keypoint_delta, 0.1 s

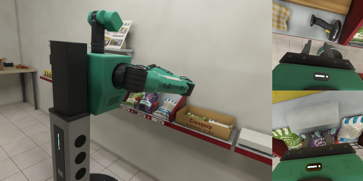R 171 375 1368, 16 96 21, 80 0 -60, 44. L -254 366 1515, 16 97 20, 80 0 -60, 44. Base. Camera 496, 2 26 96, 100 -8 0

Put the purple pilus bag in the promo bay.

R502495507498500506505500501 L500500500 B500500500
